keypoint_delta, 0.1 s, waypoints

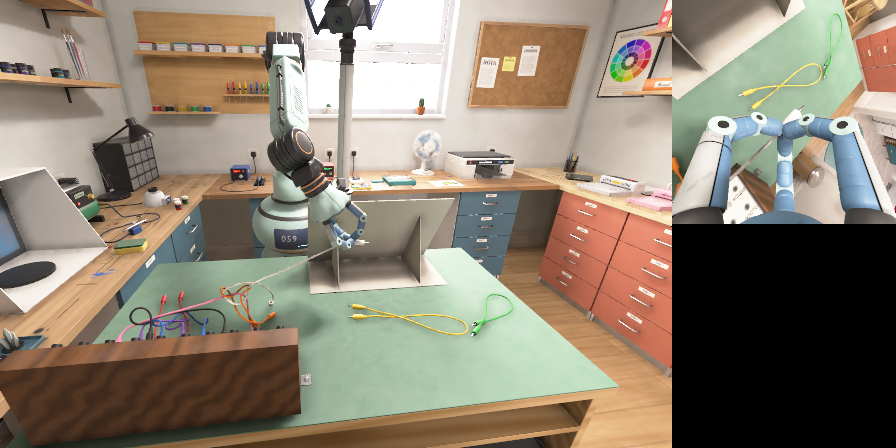R 44 306 645, 54 84 2, 47 -29 -83, 2, tips 0 -10 133, 6 3 129, -9 6 133. Base. Camera 1339, 0 38 93, 100 -1 0

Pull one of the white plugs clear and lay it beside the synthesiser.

R562480531502497505498501513t500504498i500500500m504496497 B500499500
